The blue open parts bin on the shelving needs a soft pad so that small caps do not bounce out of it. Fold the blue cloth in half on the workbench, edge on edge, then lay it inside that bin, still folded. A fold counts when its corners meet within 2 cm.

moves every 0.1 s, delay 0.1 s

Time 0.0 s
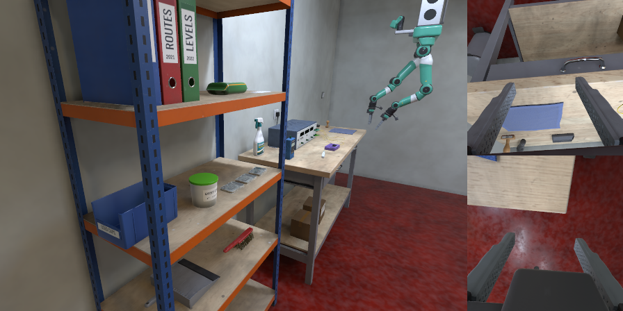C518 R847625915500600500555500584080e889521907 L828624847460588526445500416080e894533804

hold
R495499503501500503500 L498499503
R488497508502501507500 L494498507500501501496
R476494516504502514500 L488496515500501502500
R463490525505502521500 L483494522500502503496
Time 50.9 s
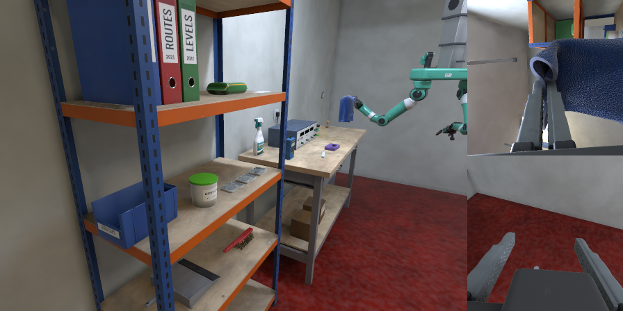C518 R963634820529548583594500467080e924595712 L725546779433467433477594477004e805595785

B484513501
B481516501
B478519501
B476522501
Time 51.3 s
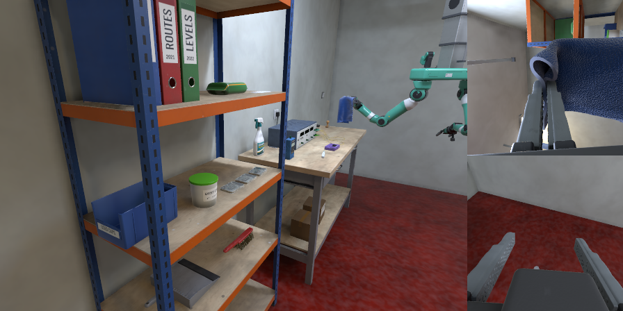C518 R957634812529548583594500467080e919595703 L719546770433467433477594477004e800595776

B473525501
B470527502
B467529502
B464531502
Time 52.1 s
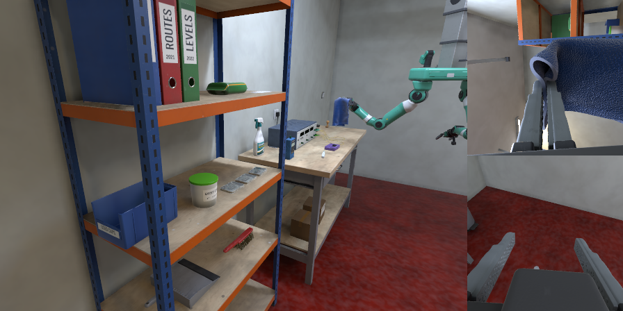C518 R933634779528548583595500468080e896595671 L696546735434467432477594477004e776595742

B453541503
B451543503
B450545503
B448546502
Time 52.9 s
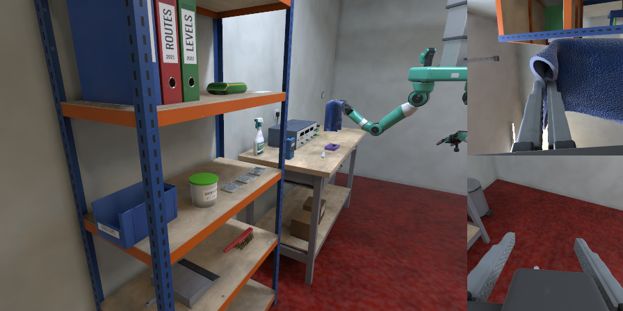C518 R899634732526548584595500470080e864595622 L663546684435467431477594476004e743595692

B443550503
B442551503
B442550503
B443550503
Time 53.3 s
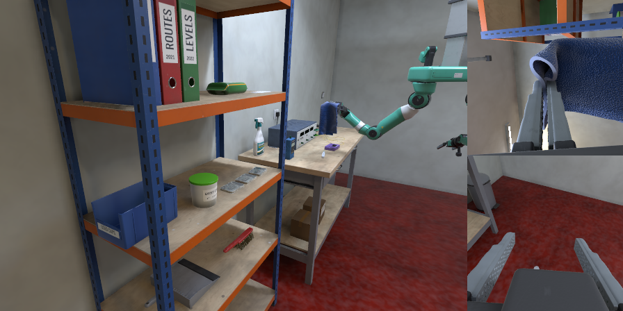C518 R880634704526548584596500471080e846595595 L644546654436467431477594476004e725595663

B443550503
B443550503
B444550503
B445549503
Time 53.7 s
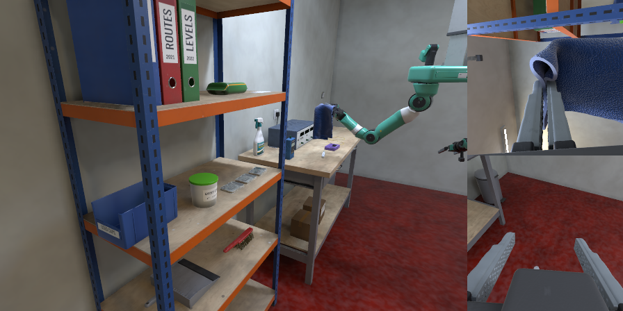C518 R862634677525548584596500471080e829595568 L627546625436467430478594476004e707595635

B445548503
B446547503
B448546503
B449545502
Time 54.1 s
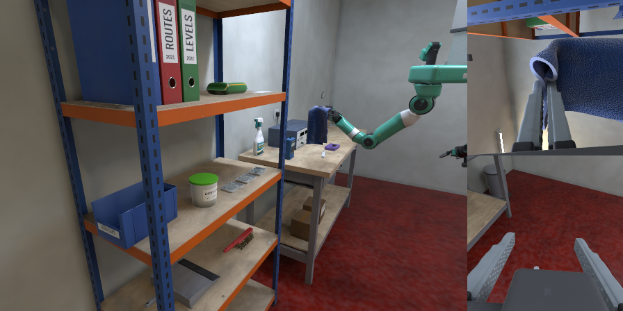C518 R845634652524548584596500472080e813595542 L610546597437467430478594475004e690595608

B451544502
B452542502
B454540503
B456538503
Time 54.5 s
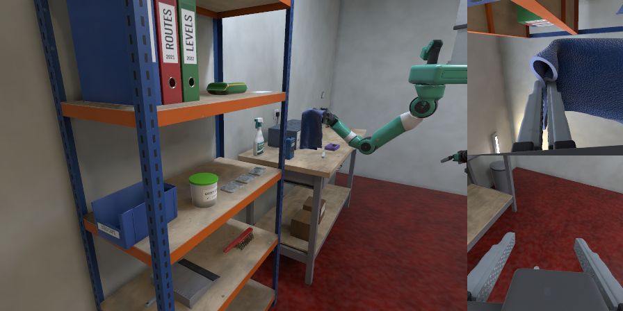C518 R830634629524548584596500473080e799595518 L595546573438467429478594475004e675595584

B459536502
B462535502
B464533502
B466530502
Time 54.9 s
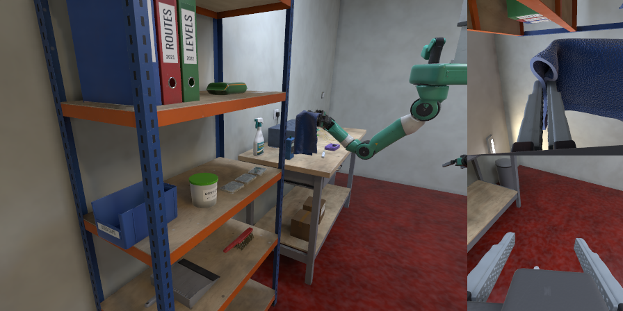C518 R818634610523548585596500474080e787595499 L583546552438467429478594475004e663595564

B468527501
B472525501
B475522501
B478520502
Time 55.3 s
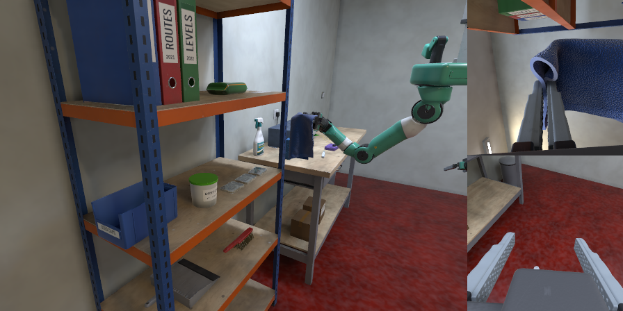C518 R809634596523548585597500474080e779595485 L575546537438467429478594475004e655595549

B480517501
B483514501
B487511501
B491509501
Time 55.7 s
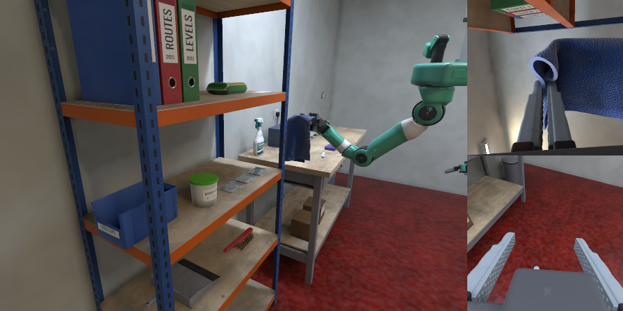C518 R804634587522548585597500474080e774595477 L570546528439467428478594475004e650595540

B494506500
B496503500
hold
hold
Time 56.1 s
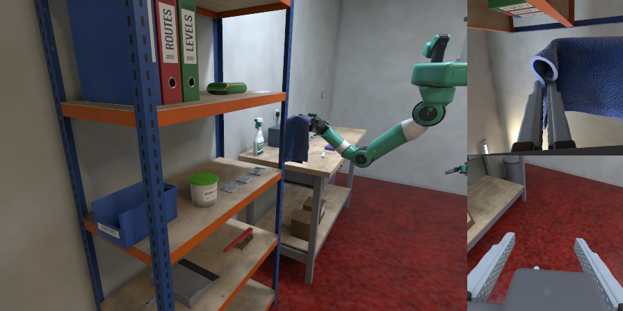C518 R802634585522548585597500474080e773595475 L569546526439467428478594475004e648595538

hold
hold
hold
hold
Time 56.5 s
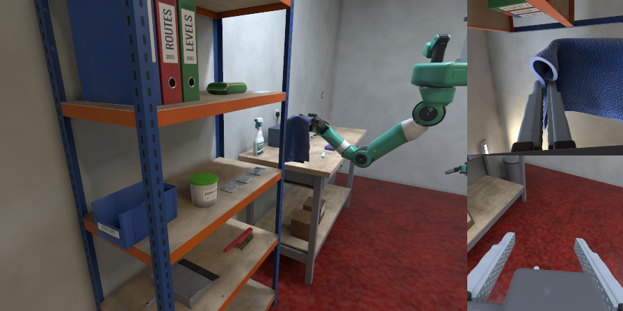C518 R803634586522548585597500474080e773595475 L569546526439467428478594475004e648595538

hold
B499505500
B497511500
B494519499
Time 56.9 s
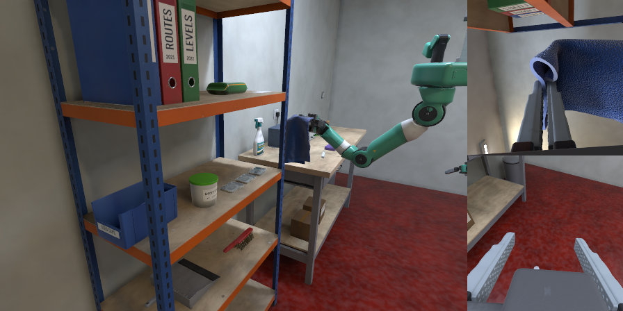C518 R801634585522548585597500474080e771595474 L567546525438467428478594475004e647595537

B492526499
B491533499
B489540499
B488545499
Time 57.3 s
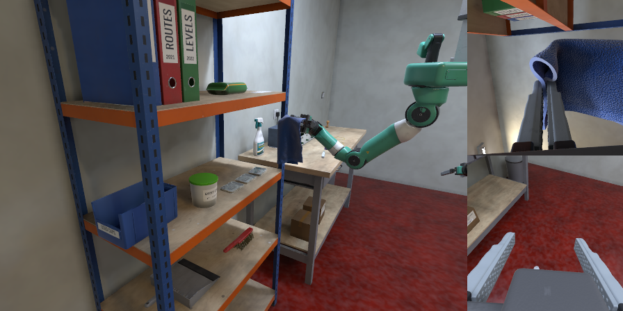C518 R791634579523548585597500474080e763595470 L557546520438467429478594475004e638595533

B486550498
B485555498
B483560498
B482563498
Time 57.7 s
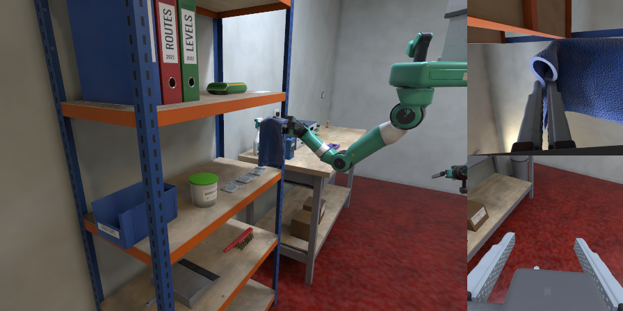C518 R767634567523548585596500474080e736595457 L533546510438467429478594475004e612595521

B482566498
B481568498
B481569498
B481569498
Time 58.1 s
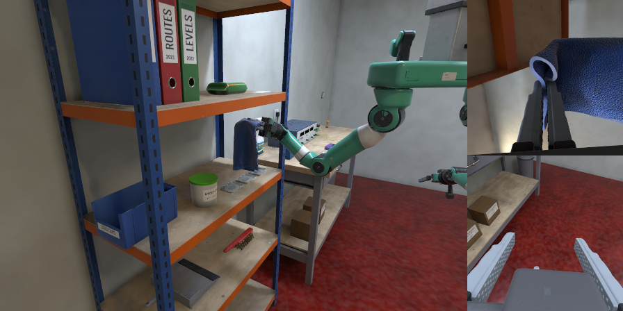C518 R740634553524548584596500473080e709595443 L505546497438467429478594475004e585595508

B481569498
B481569498
B481567498
B482564498
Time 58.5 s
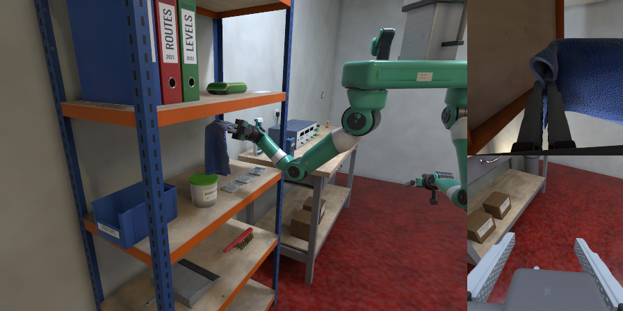C518 R713634540524548584596500472080e681595430 L478546485437467430478594475004e558595496

B483561498
B484558498
B485553499
B486547499
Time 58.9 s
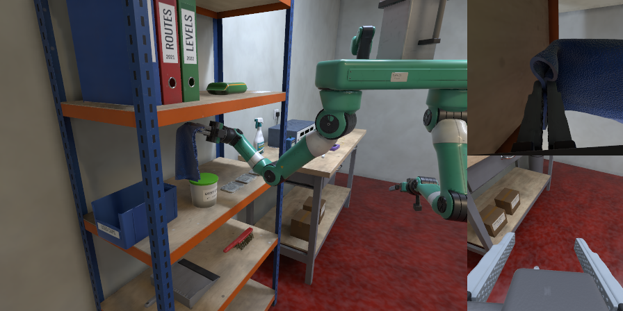C518 R689634528524548584596500472080e657595418 L454546475437467430478594476004e534595485

B488542499
B490536499
B492529499
B494522499
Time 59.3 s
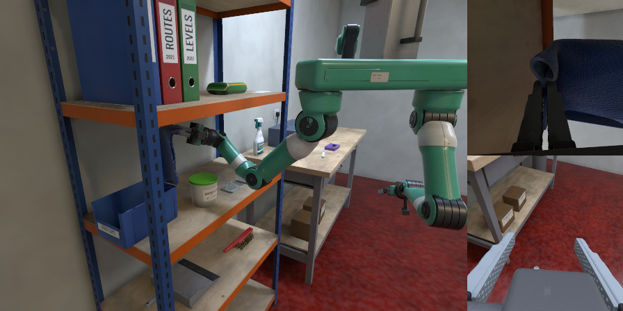C518 R674634521525548584596500472080e642595411 L439546468437467430478594476004e519595478

B496515499
B498508500
hold
hold
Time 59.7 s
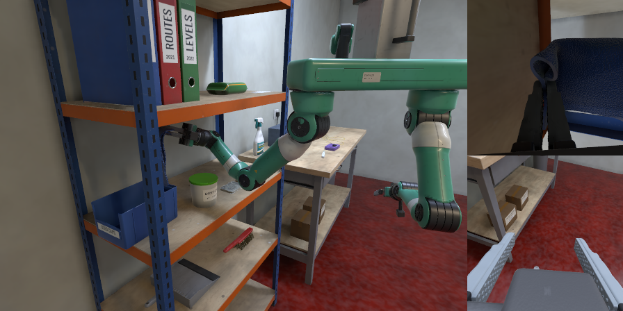C518 R671634519525548584596500471080e638595409 L435546467436467430478594476004e515595476

hold
hold
hold
hold
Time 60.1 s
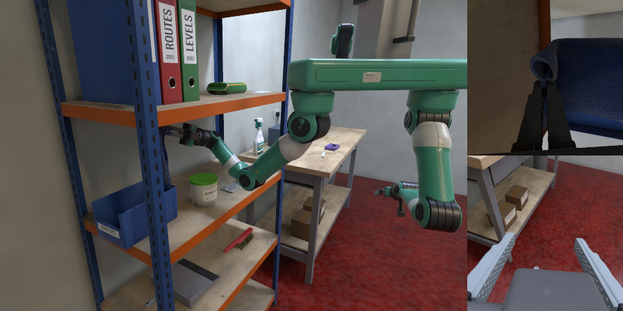C518 R671634519525548584596500472080e638595409 L436546467436467430478594476004e516595477

hold
hold
hold
hold
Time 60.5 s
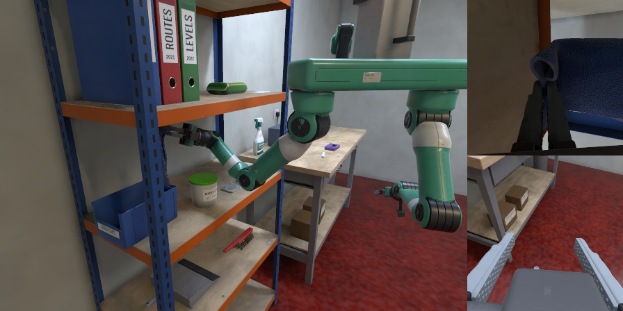C518 R671634519525548584596500472080e638595409 L435546467436467430478594476004e515595476

hold
hold
hold
hold
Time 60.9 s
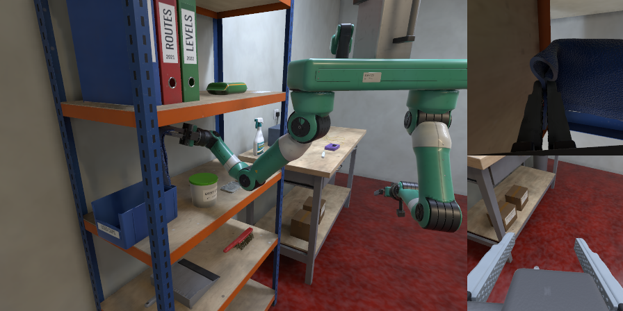C518 R671634519525548584596500472080e638595409 L435546467436467430478594476004e515595476

hold
hold
hold
hold
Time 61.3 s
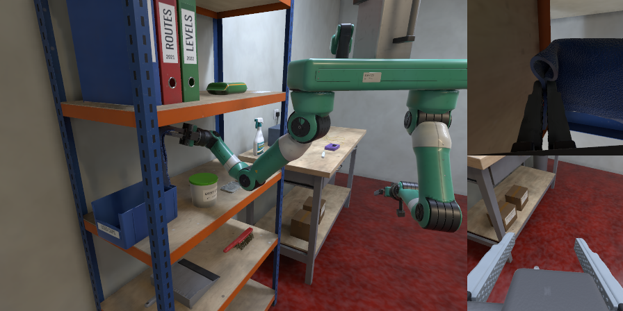C518 R671634519525548584596500472080e638595409 L435546467436467430478594476004e515595476

hold
hold
hold
hold
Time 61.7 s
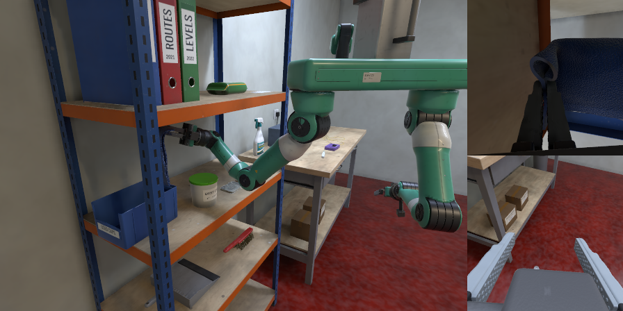C518 R671634519525548584596500472080e638595409 L435546467436467430478594476004e515595476

hold
hold
hold
hold
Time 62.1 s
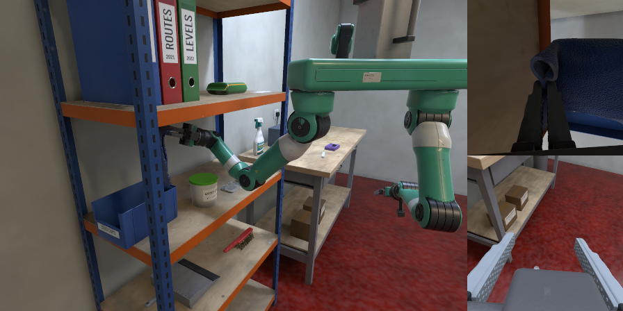C518 R671634519525548584596500472080e638595409 L435546467436467430478594476004e515595476

hold
hold
hold
hold
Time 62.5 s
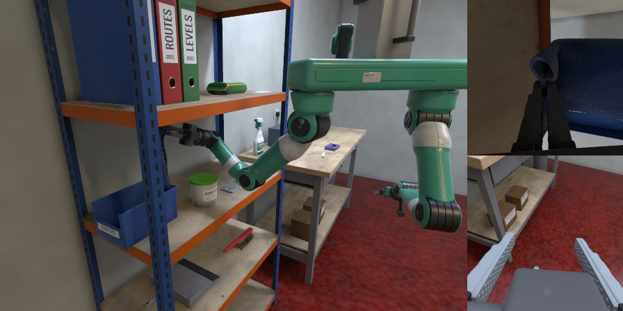C518 R671634519525548584596500472080e638595409 L435546467436467430478594476004e515595476

hold
hold
hold
hold
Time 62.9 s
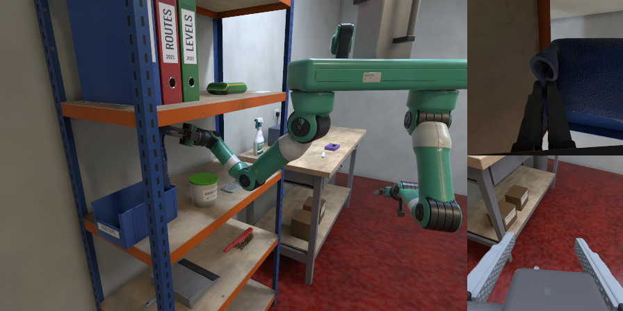C518 R671634519525548584596500472080e638595409 L435546467436467430478594476004e515595476

hold
hold
hold
hold
hold
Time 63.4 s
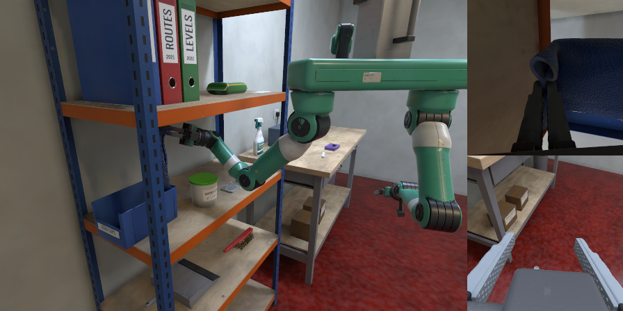C518 R671634519525548584596500472080e638595409 L435546467436467430478594476004e515595476

hold
hold
hold
L492500497500501500500
L483500494500502500500
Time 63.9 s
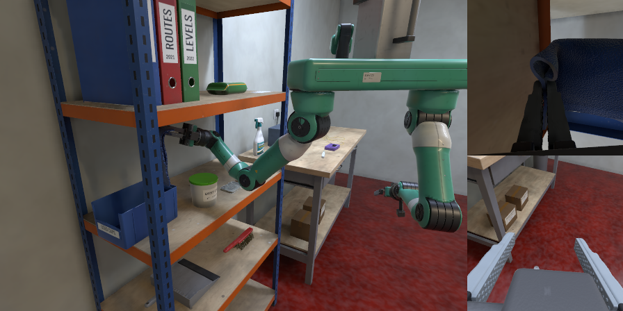C518 R671634519525548584596500472080e638595409 L435546467436467430478594476004e515594476

L470500488500503500500
L460500483500504499500
L455502474500505499500
L454504466501505498500
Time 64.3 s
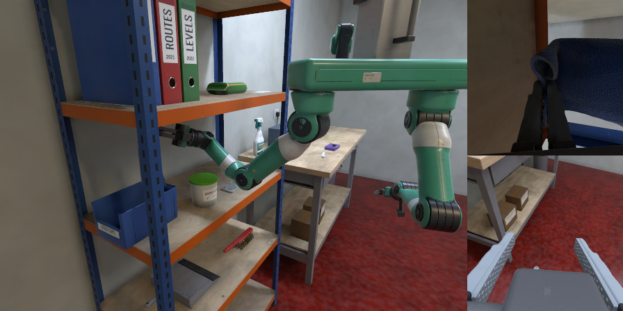C518 R671634519525548584596500472080e638595409 L427546463435467432477595477004e511593475

L458506458502505497500
L463509453504504495500
L469516455507503492500
L475523460511502488500
